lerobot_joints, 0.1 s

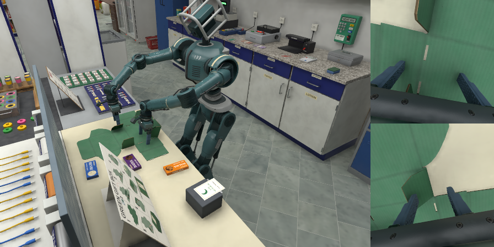R joints 84 15 -106 50 -79 71 -146, 597 -124 54, 0 7 -100, -1 -100 -7, 59. L joints 84 22 -111 87 -105 63 -109, 499 79 16, 17 0 -99, -1 -100 0, 108. Torso joints 426. Base. Camera 894 1282 906, -41 -73 -54, -87 50 -1
{"right_j1.pos": 84.0, "right_j2.pos": 14.5, "right_j3.pos": -105.7, "right_j4.pos": 49.7, "right_j5.pos": -79.4, "right_j6.pos": 71.2, "right_j7.pos": -145.5, "right_grip.pos": 54, "left_j1.pos": 83.7, "left_j2.pos": 21.6, "left_j3.pos": -111.0, "left_j4.pos": 87.0, "left_j5.pos": -105.0, "left_j6.pos": 63.0, "left_j7.pos": -108.9, "left_grip.pos": 98, "t1.pos": 426.0, "forward.pos": 0.0, "left.pos": 0.0, "turn_left.pos": 0.0}

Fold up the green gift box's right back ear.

{"right_j1.pos": 83.0, "right_j2.pos": 9.8, "right_j3.pos": -107.6, "right_j4.pos": 44.9, "right_j5.pos": -81.2, "right_j6.pos": 72.1, "right_j7.pos": -144.6, "right_grip.pos": 64, "left_j1.pos": 82.4, "left_j2.pos": 20.8, "left_j3.pos": -111.8, "left_j4.pos": 85.4, "left_j5.pos": -105.7, "left_j6.pos": 62.1, "left_j7.pos": -109.6, "left_grip.pos": 98, "t1.pos": 425.0, "forward.pos": 0.0, "left.pos": 0.1, "turn_left.pos": 0.0}
